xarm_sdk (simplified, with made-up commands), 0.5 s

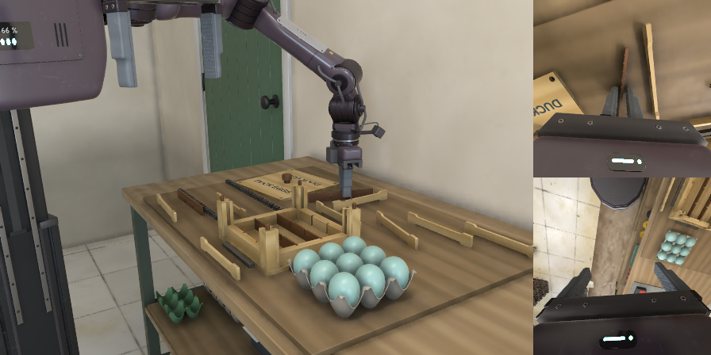R 441 6 381, 1 -1 -100, 0 100 -1, 110. L 260 660 35, 0 0 -100, 77 -63 0, 14. Base. Camera 889 -352 416, -63 72 -28, 76 65 -3
right.set_servo_cartesian([440.7, 6.5, 380.6, -179.7, 0.5, -179.8])
right.set_gripper_position(850)
left.set_servo_cartesian([260.2, 659.6, 35.2, -179.8, 0.0, 50.6])
left.set_gripper_position(110)
base.move(0.0, 0.0, 0.0)

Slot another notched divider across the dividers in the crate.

right.set_servo_cartesian([440.5, 6.4, 380.6, -179.7, 0.4, -179.8])
left.set_servo_cartesian([260.1, 659.4, 32.3, -179.7, -0.2, 50.6])
left.set_gripper_position(2)
base.move(-0.2, -0.1, 0.0)
